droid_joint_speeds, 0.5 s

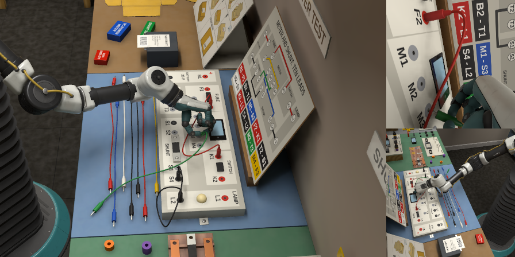R joints 8 44 64 -8 -50 22, 388 -721 57, -26 -59 -76, 88 -46 6, 0, tips 18 35 106, 19 55 108, 7 45 63, -11 43 55, -22 42 50. Torso joints 461. Base. Camera -481 -1370 1131, 56 45 -69, 65 -76 3

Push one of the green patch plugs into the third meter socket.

[-0.03, -0.04, 0.09, -0.10, -0.04, -0.02, 1.00, 0.002, 0.012, -0.008, 0.002, -0.011, -0.007, 0.000, 0.000, 0.000, 0.000, 0.000, 0.000, 0.000, 0.000, 0.000, 0.000, 0.000, 0.000, 0.000]
